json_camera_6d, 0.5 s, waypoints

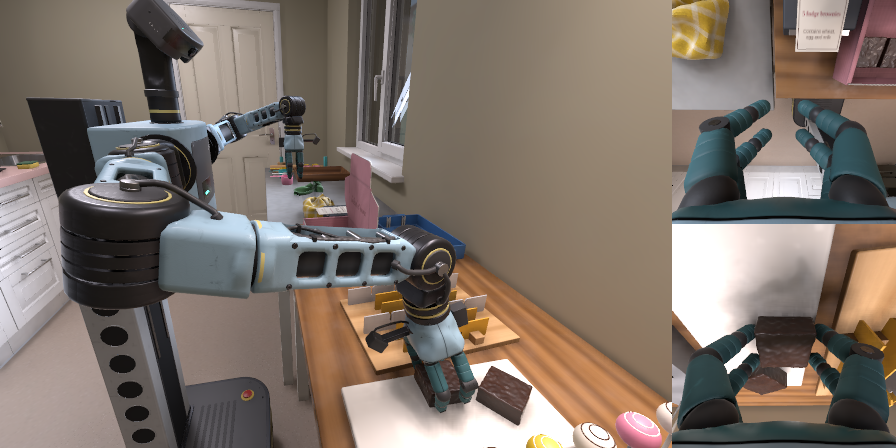R 158 235 470, 26 88 39, -20 -35 92, 55, tips 19 -35 131, 19 37 131, -19 36 131, -19 -36 131. L -146 -179 1090, -2 94 35, 22 35 -91, 28, tips 19 22 131, 19 -22 131, -19 -22 131, -19 22 131. Base. Camera 420, 1 -94 -35
{"right": {"position": [0.158, 0.235, 0.470], "rotation": [-0.946, 0.312, -0.089, -0.201, -0.347, 0.916], "gripper": 0.055, "thumb": [0.019, -0.035, 0.131], "index": [0.019, 0.037, 0.131], "middle": [-0.019, 0.036, 0.131], "ring": [-0.019, -0.036, 0.131]}, "left": {"position": [-0.146, -0.179, 1.090], "rotation": [0.976, -0.063, 0.208, 0.217, 0.347, -0.912], "gripper": 0.028, "thumb": [0.019, 0.022, 0.131], "index": [0.019, -0.022, 0.131], "middle": [-0.019, -0.022, 0.131], "ring": [-0.019, 0.022, 0.131]}, "base": [0.000, 0.000, 0.000]}

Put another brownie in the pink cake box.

{"right": {"position": [0.159, 0.190, 0.452], "rotation": [-0.946, 0.312, -0.089, -0.201, -0.347, 0.916], "gripper": 0.038, "thumb": [0.019, -0.031, 0.131], "index": [0.019, 0.031, 0.131], "middle": [-0.019, 0.030, 0.130], "ring": [-0.019, -0.029, 0.130]}, "left": {"position": [-0.146, -0.179, 1.090], "rotation": [0.976, -0.062, 0.208, 0.217, 0.347, -0.913], "gripper": 0.028, "thumb": [0.019, 0.022, 0.131], "index": [0.019, -0.022, 0.131], "middle": [-0.019, -0.022, 0.131], "ring": [-0.019, 0.022, 0.131]}, "base": [0.000, 0.000, 0.000]}
